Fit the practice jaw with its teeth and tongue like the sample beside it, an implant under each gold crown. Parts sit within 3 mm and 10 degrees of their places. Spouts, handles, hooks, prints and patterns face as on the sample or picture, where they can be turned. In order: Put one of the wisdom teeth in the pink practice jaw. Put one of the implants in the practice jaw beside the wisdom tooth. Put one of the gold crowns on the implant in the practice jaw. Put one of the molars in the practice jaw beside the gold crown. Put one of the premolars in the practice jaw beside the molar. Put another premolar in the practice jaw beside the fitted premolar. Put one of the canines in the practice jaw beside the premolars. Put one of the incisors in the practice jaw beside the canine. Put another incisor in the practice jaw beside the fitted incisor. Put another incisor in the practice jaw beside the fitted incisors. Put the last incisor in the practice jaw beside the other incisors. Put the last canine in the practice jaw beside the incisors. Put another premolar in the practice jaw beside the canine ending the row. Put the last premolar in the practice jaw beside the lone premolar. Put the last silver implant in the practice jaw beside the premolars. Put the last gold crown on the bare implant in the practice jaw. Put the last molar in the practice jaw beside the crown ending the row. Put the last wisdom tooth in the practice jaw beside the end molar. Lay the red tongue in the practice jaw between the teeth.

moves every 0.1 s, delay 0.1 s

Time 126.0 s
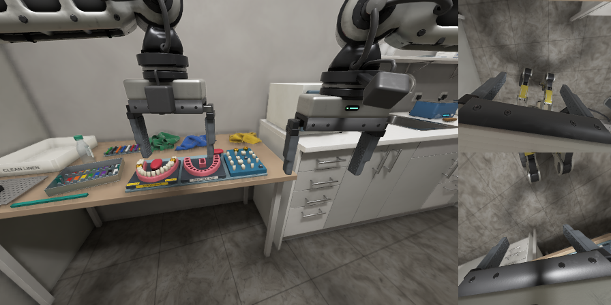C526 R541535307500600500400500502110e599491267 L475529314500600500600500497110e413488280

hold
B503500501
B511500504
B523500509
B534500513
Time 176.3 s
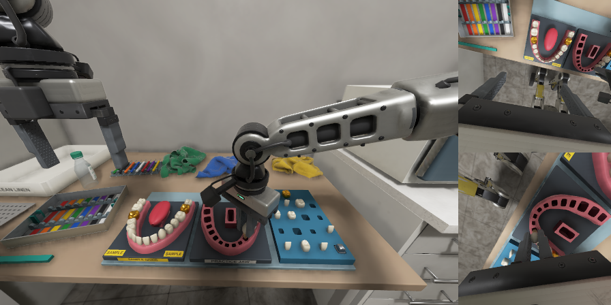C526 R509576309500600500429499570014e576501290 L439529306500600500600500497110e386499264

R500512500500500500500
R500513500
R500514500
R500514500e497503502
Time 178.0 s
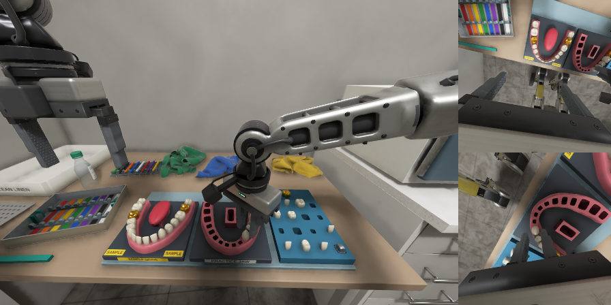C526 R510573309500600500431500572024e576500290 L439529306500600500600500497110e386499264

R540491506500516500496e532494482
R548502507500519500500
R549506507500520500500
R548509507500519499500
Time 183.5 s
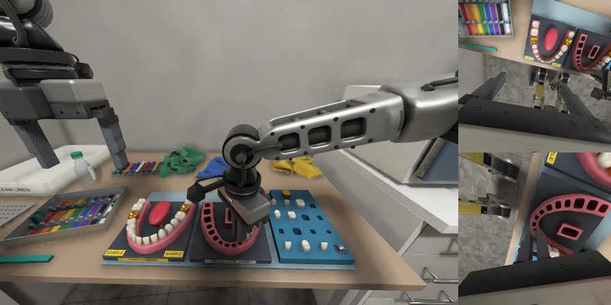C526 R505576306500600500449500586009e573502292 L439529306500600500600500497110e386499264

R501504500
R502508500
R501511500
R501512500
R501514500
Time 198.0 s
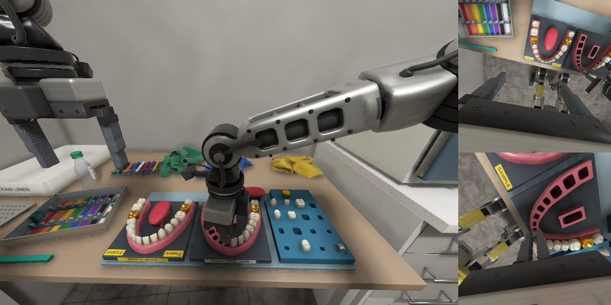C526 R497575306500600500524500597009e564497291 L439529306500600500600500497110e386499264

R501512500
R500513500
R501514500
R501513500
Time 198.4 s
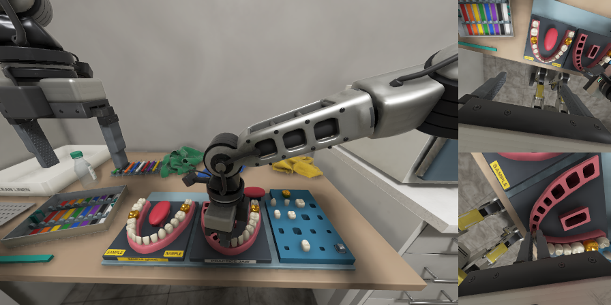C526 R497580306500600500524500597009e563499292 L439529306500600500600500497110e386499264

R501513500
R501513500
R501514500
hold
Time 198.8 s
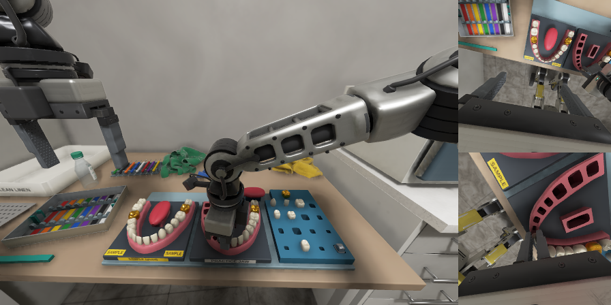C526 R497582306500600500524500597009e563500293 L439529306500600500600500497110e386499264

hold
R501508500
R501502500500500500510
R501501500
R500497500
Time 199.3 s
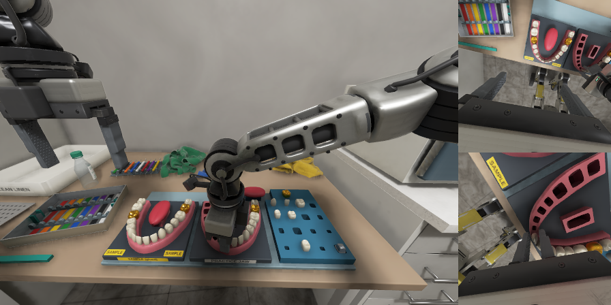C526 R498582305500600500524500597019e563500293 L439529306500600500600500497110e386499264

R500490500
R500481501
R503470503e506486492
R507463506e511484489
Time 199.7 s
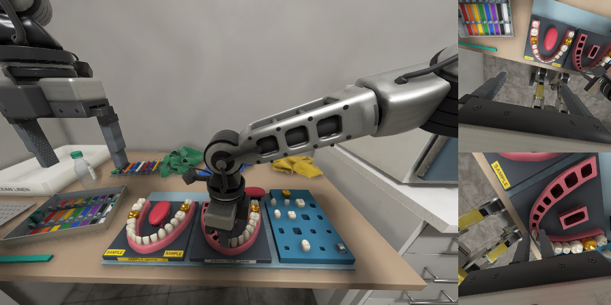C526 R498577306500600500524500597019e564498292 L439529306500600500600500497110e386499264

R520469515500499500500
R533481525
R541494531
R542504532
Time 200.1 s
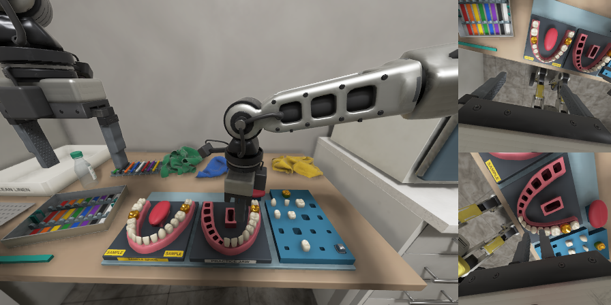C526 R508565313500600500524500597019e572495288 L439529306500600500600500497110e386499264

R542511532
R542514532
R542516531e519513498
R540518530500499500500
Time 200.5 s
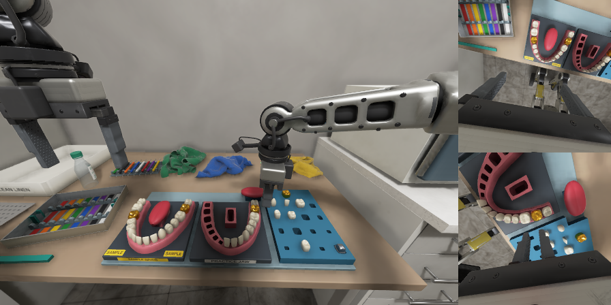C526 R526570327500600500524500597019e584501287 L439529306500600500600500497110e386499264

R537519528
R534518525
R525514519
R516510512
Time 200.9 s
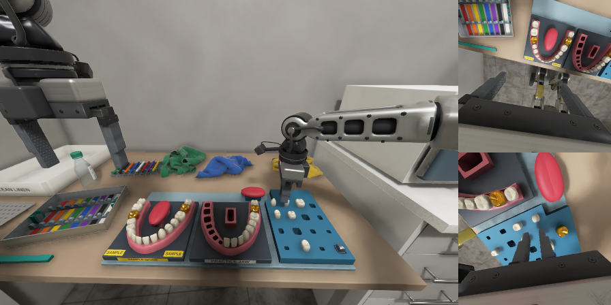C526 R541577338499600500523501597019e590507286 L439529306500600500600500497110e386499264

R508506506
hold
hold
hold
hold
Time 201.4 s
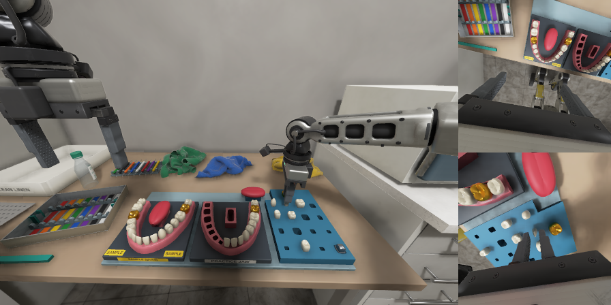C526 R544579340500600500523500597019e591510287 L439529306500600500600500497110e386499264

hold
R499500500
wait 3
R500506500
R500511500
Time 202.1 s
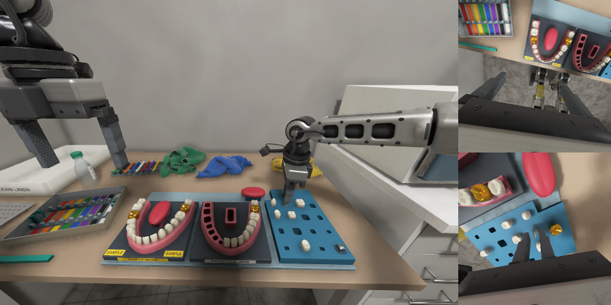C526 R544580340500600500523500597019e591510287 L439529306500600500600500497110e386499264

R500514500
R500513499
R500509500
R500505500
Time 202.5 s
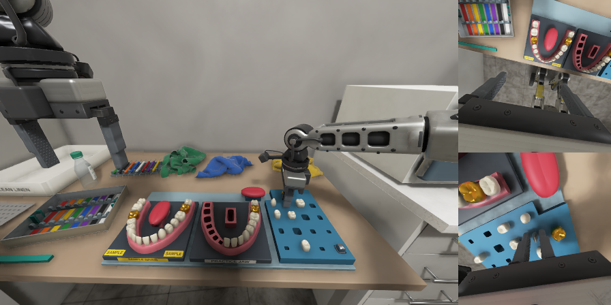C526 R544585340500600500523500597019e591512288 L439529306500600500600500497110e386499264

hold
hold
R500500500500500499481
hold
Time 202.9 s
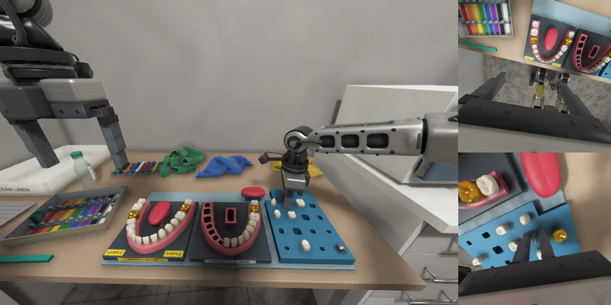C526 R544586340500600500523500597019e591512288 L439529306500600500600500497110e386499264

hold
hold
R500499500
R500492500
R500483500
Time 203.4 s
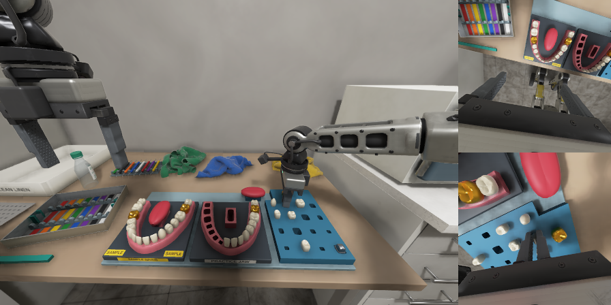C526 R544586340501600500523500597009e591512288 L439529306500600500600500497110e386499264

R500476500e500487495
R500472500500501500500
R498469499500502500500
R495465497500503500500
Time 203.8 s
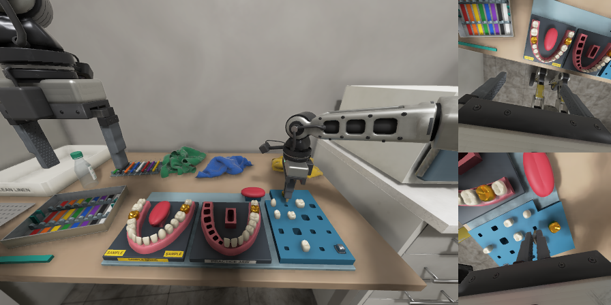C526 R544575340500600500523500597009e591508286 L439529306500600500600500497110e386499264

R487461492500505500500
R478459485500506500500
R469464479500506500500
R463472475499506500500e482478496
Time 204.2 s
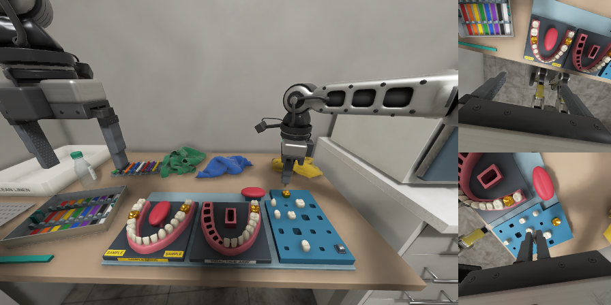C526 R537559335500600501531499595009e588501284 L439529306500600500600500497110e386499264

R458481473499506500500
R456487472500506500500
R456494471500506500500
R456499470500506501500
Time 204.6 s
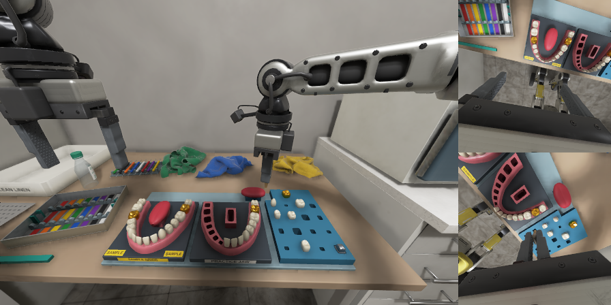C526 R519551324501600500539499592009e580493283 L439529306500600500600500497110e386499264

R456507471500506501500
R457513472500506501500e470492503
R462524475499506500500e469496504
R468533479500506500500
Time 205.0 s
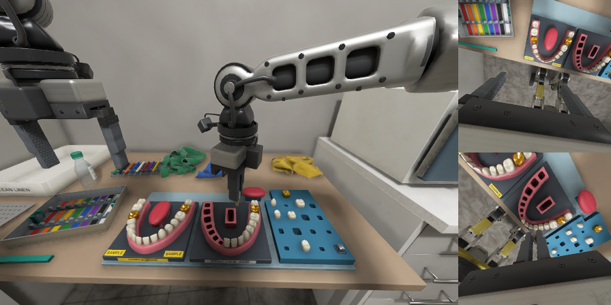C526 R501555312500600500547499588009e568489285 L439529306500600500600500497110e386499264

R480541487500505500500
R491542494500505501500
R498534499500505501500
R500523500500504500500
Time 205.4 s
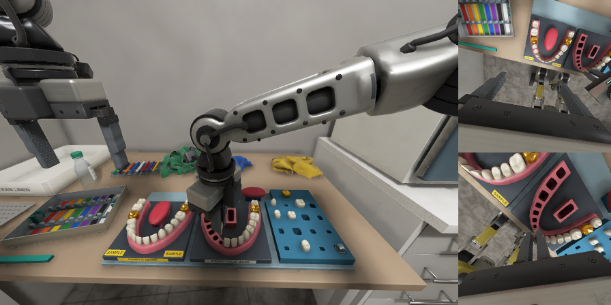C526 R493572307500600500554500584009e559492288 L439529306500600500600500497110e386499264

R500511500
hold
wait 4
R501500501
hold
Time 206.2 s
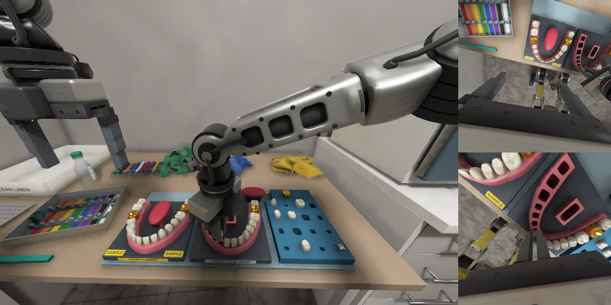C526 R493576307500600500556500583009e558494290 L439529306500600500600500497110e386499264

R501500500
hold
hold
R500504500
R500508500
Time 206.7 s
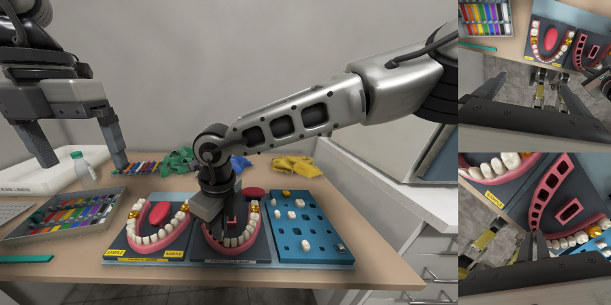C526 R494576307500600500556500583009e558494290 L439529306500600500600500497110e386499264

R500511499
R500512499
R501514500
R501514500
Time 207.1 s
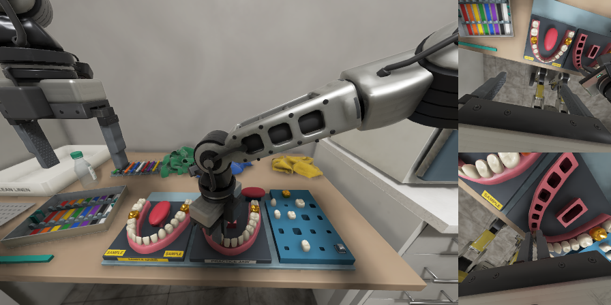C526 R494579307500600500556500583009e558495291 L439529306500600500600500497110e386499264

R501514500500500500500
R501513500
R501514500
hold
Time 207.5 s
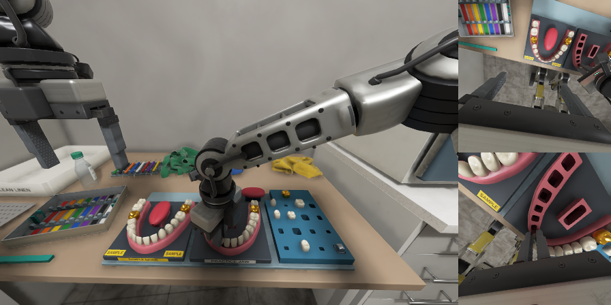C526 R494582308500600501556499583009e557497292 L439529306500600500600500497110e386499264

hold
hold
R501507499
R501502499499500500510
R501501499
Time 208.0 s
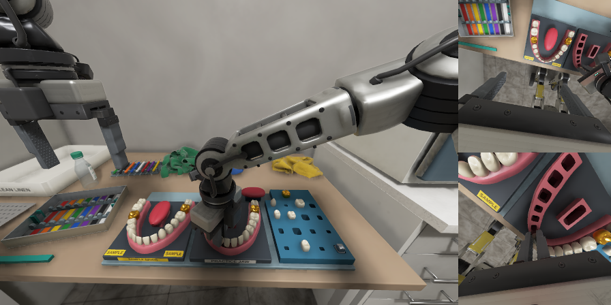C526 R494582308500600501556500583009e557497292 L439529306500600500600500497110e386499264

R500497500
R500489501
R501480502500499500500
R505470504500496500500e509487491
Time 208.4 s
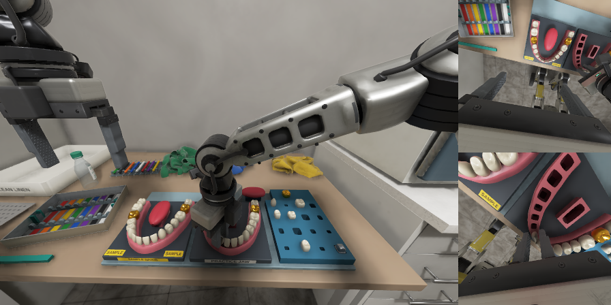C526 R494579307500600500556500583019e558496291 L439529306500600500600500497110e386499264

R512465509500493500504
R525475521500489500500
R536490531500486500504
R542503535500485500500
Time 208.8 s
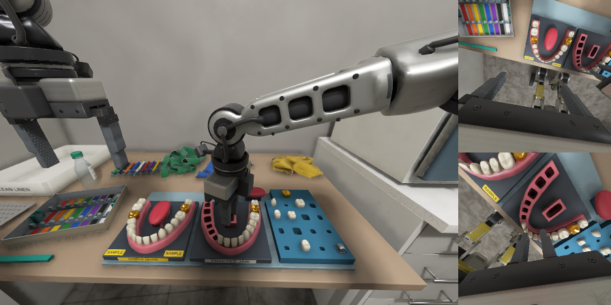C526 R502568314500600500545500589027e565493288 L439529306500600500600500497110e386499264

R543508535500485500500
R543512535500485500500
R542514535500484500500
R539516532501484499500e517515501
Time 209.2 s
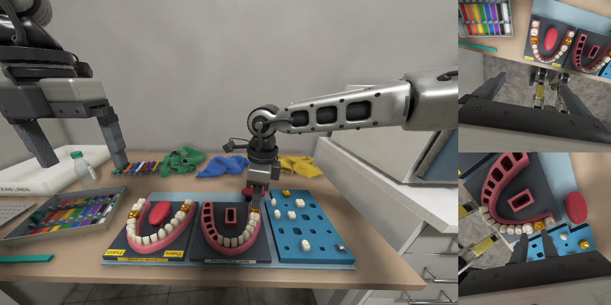C526 R520571328499600500525501597027e577500289 L439529306500600500600500497110e386499264

R535516529501485499500
R526513522501488500500
R517510514500491500500
R508505507
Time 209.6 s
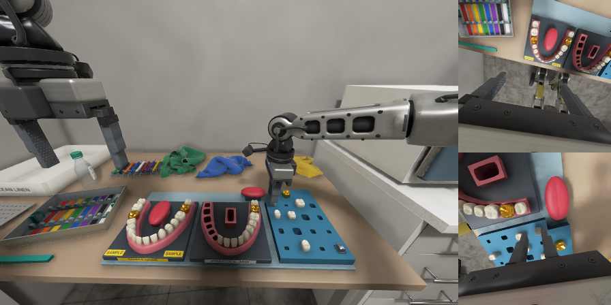C526 R533578339500600500505500600027e584507290 L439529306500600500600500497110e386499264

hold
hold
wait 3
R499500500
hold
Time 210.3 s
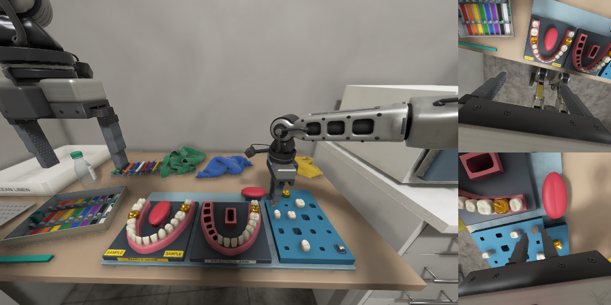C526 R535578340500600500503500600027e584508290 L439529306500600500600500497110e386499264

hold
hold
R500507500500499500500
R500513500
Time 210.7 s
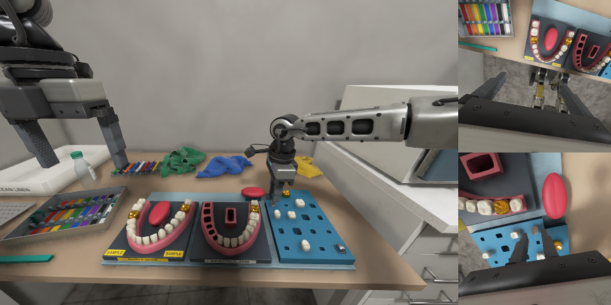C526 R534578340500600500503500600027e584508290 L439529306500600500600500497110e386499264

R500517500
R500515500
R500511500
R500506499
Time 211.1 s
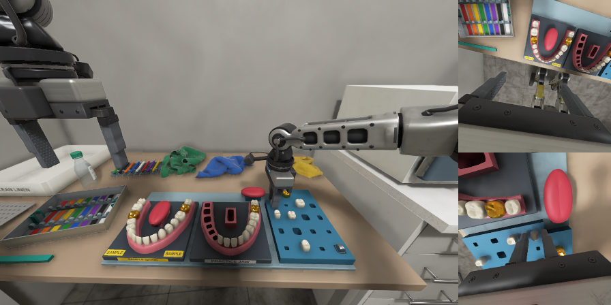C526 R534585340500600500502500600027e584511291 L439529306500600500600500497110e386499264

hold
hold
R500500501500500500473
hold
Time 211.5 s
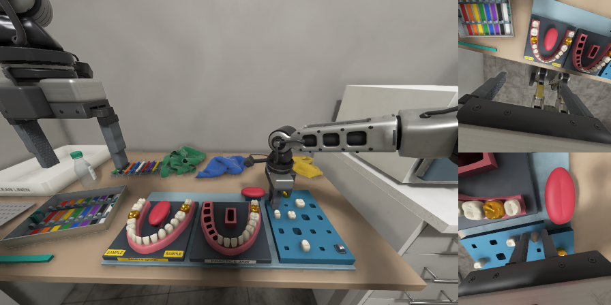C526 R534586340500600500502500600027e584511291 L439529306500600500600500497110e386499264

R500500500
hold
R500499500
R500492500
R500484500
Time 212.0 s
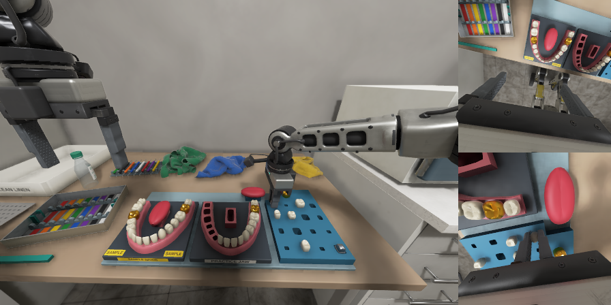C526 R534585340500600500502500600014e584511291 L439529306500600500600500497110e386499264

R500477499500504500500
R497472497500508500500
R486470490500513500500e493480495
R474472482500517500500e487477495
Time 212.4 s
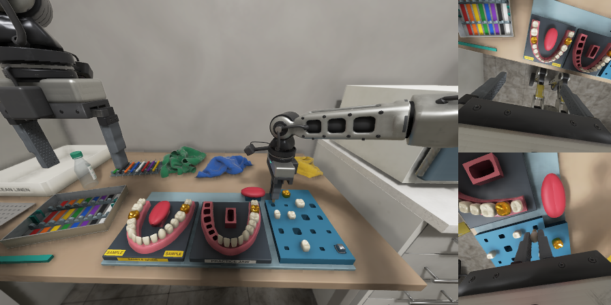C526 R533575339500600500510500600014e584508290 L439529306500600500600500497110e386499264

R465481476500519500500
R461491472499519500500
R459499470499519500500
R458504470500519500500
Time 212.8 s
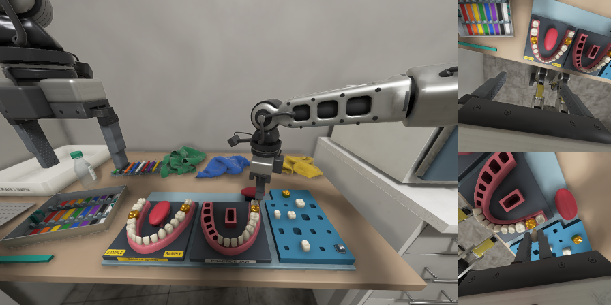C526 R518568329500600500536500593014e577499289 L439529306500600500600500497110e386499264

R458507470500519500500
R459510471500519501500
R462511473500519501500e469491500
R467511476500519500500
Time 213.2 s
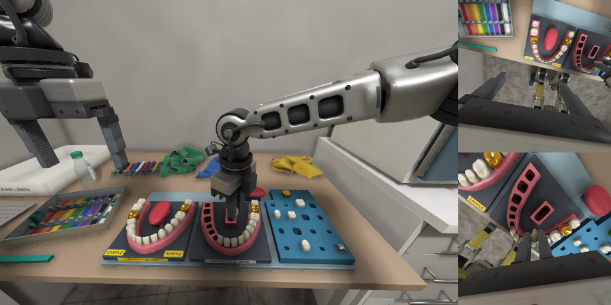C526 R501572316500600500561500580014e566495290 L439529306500600500600500497110e386499264

R476509483500516500500
R484508489500511500500
R492504495500506501500
hold
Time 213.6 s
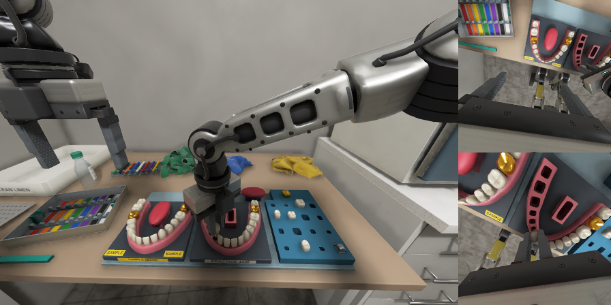C526 R491576310501600500575499566014e555493290 L439529306500600500600500497110e386499264

hold
hold
hold
R501504500
R501509500
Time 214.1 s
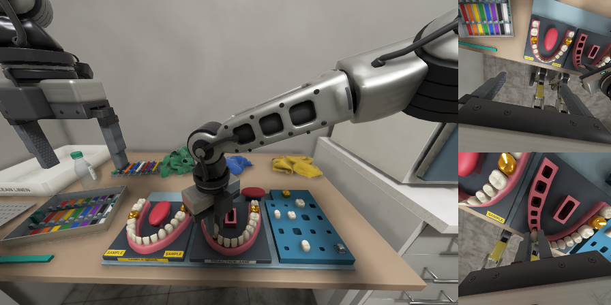C526 R491576310500600500576500565014e555493290 L439529306500600500600500497110e386499264

R501512500
R500512500
R500513499
R501514499
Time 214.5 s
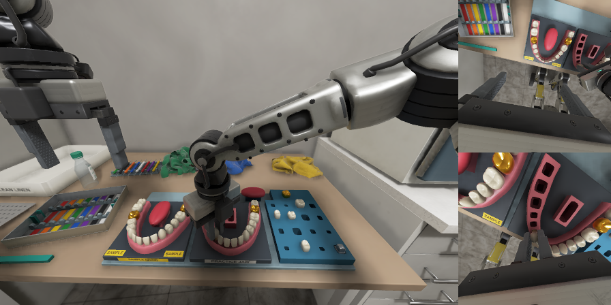C526 R491580310499600500576500565014e554495291 L439529306500600500600500497110e386499264

R501514499
R501514499
R501514499
hold
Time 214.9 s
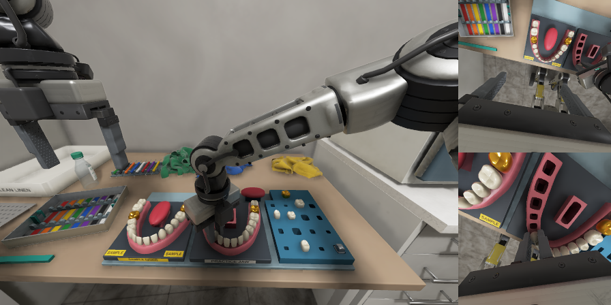C526 R491582311499600501576500565014e554496292 L439529306500600500600500497110e386499264

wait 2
R501508499
R501502499499500499510
R501501499
hold
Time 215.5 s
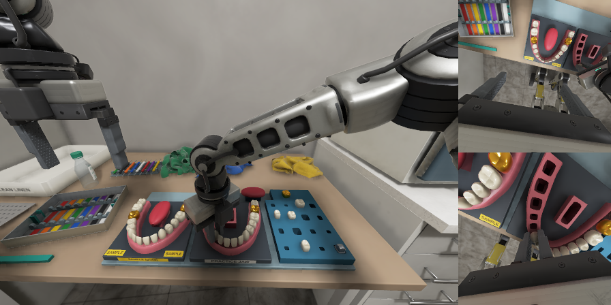C526 R491582310500600500576500565023e554496291 L439529306500600500600500497110e386499264

hold
R500498500
R500491500
R501483500500499500500
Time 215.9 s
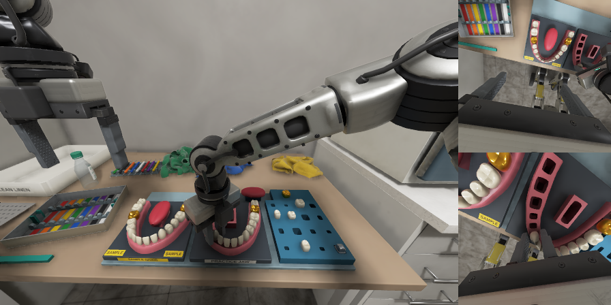C526 R491582310500600500576500565024e554496291 L439529306500600500600500497110e386499264

R506477500500497500500
R513475499500494500503
R527485498500488500500
R538497498500483500504e537497493
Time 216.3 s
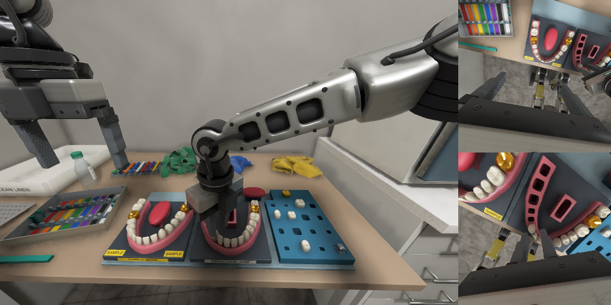C526 R494573310500600500573500568026e558493289 L439529306500600500600500497110e386499264

R544505497500481500500
R544507497500481500500
R544508497500481500500
R544508497499481500500
